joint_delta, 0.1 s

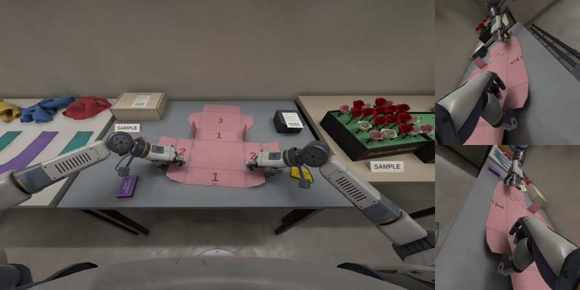R joints 15 51 -26 119 79 -63 -35, 428 -162 30, 6 16 -99, 33 93 17, 30, tips 15 15 108, 16 76 108, 6 44 74, -10 40 66, -21 39 60. L joints 49 64 -67 110 104 -47 -51, 452 179 30, 3 -16 -99, -18 97 -17, 30, tips 15 -15 108, 16 -76 107, 6 -44 74, -10 -40 66, -22 -39 59. Torso joints 636. Base. Head 0 50. Camera 126 0 563, 65 0 -76, 0 -100 0

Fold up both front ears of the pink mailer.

R536483488519486476549496t502504498i500500500m500500500r500500500l500500500 L523490504523481489554496t501496498i499501500m500500500r500500500l500500499 B500500500 E499500
